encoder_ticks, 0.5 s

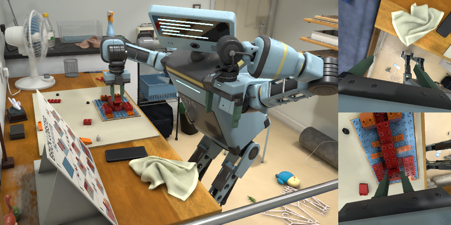R joints 135 51 -87 123 -73 97 -6, 406 -209 83, 0 0 -100, -98 19 0, 30. L joints 37 121 22 116 131 -100 34, 333 384 227, 0 0 -100, 0 -100 0, 110. Torso joints 378. Base. Camera 973 1022 645, -52 -74 -42, -83 55 5
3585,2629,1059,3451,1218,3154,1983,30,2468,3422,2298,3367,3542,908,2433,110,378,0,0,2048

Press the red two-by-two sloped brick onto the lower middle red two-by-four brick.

3563,2638,1050,3464,1193,3139,1983,0,2468,3422,2298,3367,3542,908,2433,110,378,0,0,2048
